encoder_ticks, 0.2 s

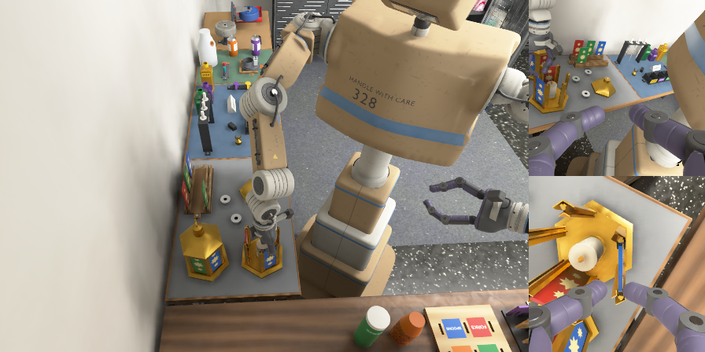R joints 88 -2 -127 51 -61 23 91, 467 -149 166, -8 -1 -100, 53 85 -5, 13, tips 0 -16 146, 0 13 145. L joints 29 63 -11 124 -68 42 170, 289 186 444, -10 -93 -35, -92 -5 39, 20, tips 0 18 146, 0 -18 146. Torso joints 674. Base. Camera 886 114 1074, -54 -35 -77, -53 85 0
3048,2026,601,2629,1358,2313,3082,13,0,-16,146,0,13,145,2373,2768,1925,3455,1279,2521,3986,20,0,18,146,0,-18,146,674,0,0,2048

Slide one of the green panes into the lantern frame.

3047,2092,642,2653,1335,2324,3120,16,0,-17,145,0,16,146,2375,2768,1924,3454,1278,2520,3986,19,0,19,146,0,-19,147,674,0,0,2048
